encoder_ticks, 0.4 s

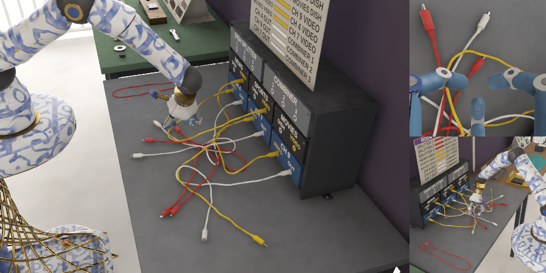R joints 28 50 13 90 24 55 -64, 544 -34 891, -2 52 -85, 87 43 24, 28, tips 0 -22 133, 19 11 133, -19 11 133. Torso joints 571. Base. Camera 318 -1071 1628, 23 76 -60, 96 -29 -1
2363,2611,2197,3076,2319,2674,1318,28,0,-22,133,19,11,133,-19,11,133,571,0,0,2048

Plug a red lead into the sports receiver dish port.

2354,2693,2206,2979,2277,2728,1260,28,0,-22,133,19,11,133,-19,11,133,571,0,0,2048
